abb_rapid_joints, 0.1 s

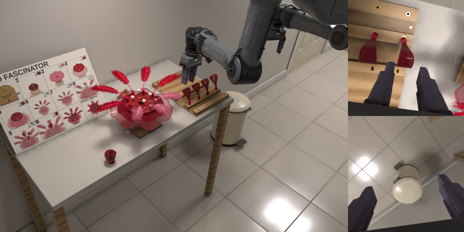R joints 16 -4 -14 74 4 -90 11, 509 -126 962, 0 0 -100, 0 100 0, 94. L joints -11 6 7 99 14 -93 10, 338 365 938, -10 10 -99, -50 86 14, 35. Torso joints 679. Base. Camera -804 737 1703, 75 -21 -63, -23 -97 5
T_ROB_R: MoveAbsJ [15.5,-4.1,-14.5,73.6,4.1,-89.6,11.0], vmax, fine, tool0;
T_ROB_R: g_MoveTo 94.0;
T_ROB_L: MoveAbsJ [-11.2,5.8,7.1,98.6,13.9,-93.3,10.3], vmax, fine, tool0;
T_ROB_L: g_MoveTo 35.2;
Set_torso [678.9];
Set_base [0.0,0.0,0.0];

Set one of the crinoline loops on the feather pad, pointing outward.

T_ROB_R: MoveAbsJ [15.5,-4.2,-14.4,73.6,4.1,-89.6,10.9], vmax, fine, tool0;
T_ROB_L: MoveAbsJ [-10.0,5.2,7.7,95.1,13.5,-92.5,9.6], vmax, fine, tool0;
